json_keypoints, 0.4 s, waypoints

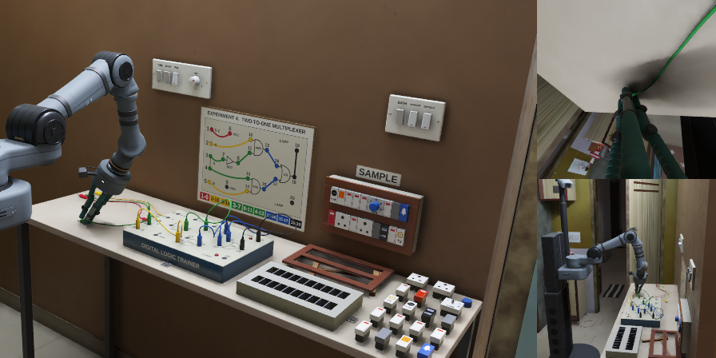R 523 153 20, -13 50 -86, 21 -83 -52, 15. Base. Camera -688 -1132 682, 84 46 -28, 49 -87 7
{"arm": {"points": [538.7, 93.0, 123.0, 519.7, 167.4, 29.2, 526.8, 138.6, 11.2]}, "base": [0.0, 0.0, 0.000]}

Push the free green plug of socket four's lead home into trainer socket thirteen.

{"arm": {"points": [539.2, 92.8, 130.9, 521.6, 161.1, 33.4, 525.7, 144.5, 23.0]}, "base": [-0.2, -0.3, 0.000]}
